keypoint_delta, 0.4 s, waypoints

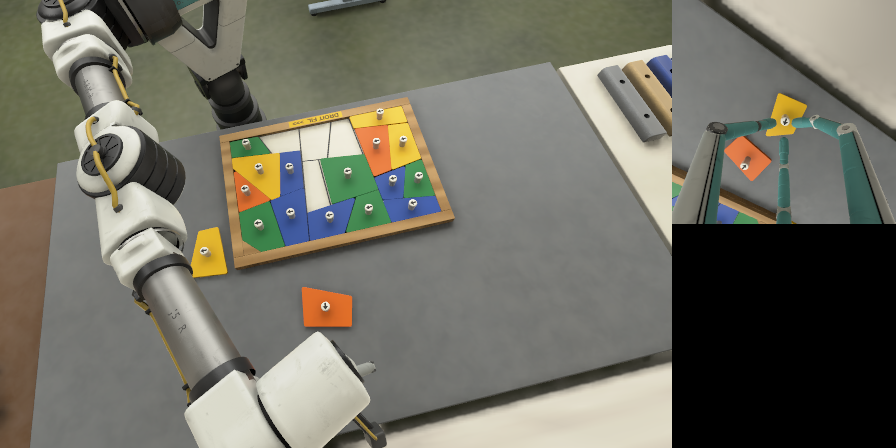R -31 636 -15, 0 100 0, -96 0 -28, 28, tips 0 -20 199, 18 10 199, -17 10 199. Base. Camera 700, -3 92 38, 100 4 0

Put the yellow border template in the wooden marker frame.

R499540498505500501496500498t500500500i500500500m500500500
